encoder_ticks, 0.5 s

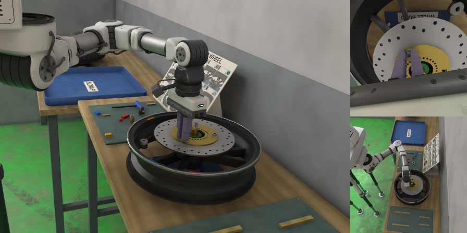R joints -52 92 84 128 85 93 92, 610 -77 137, 0 0 -100, -21 98 0, 11. Torso joints 647. Base. Camera 249 -801 541, 38 83 -40, 92 -38 8
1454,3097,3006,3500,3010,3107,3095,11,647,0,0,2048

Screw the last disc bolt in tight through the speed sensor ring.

1454,3096,3009,3500,3016,3104,3098,26,647,0,0,2048
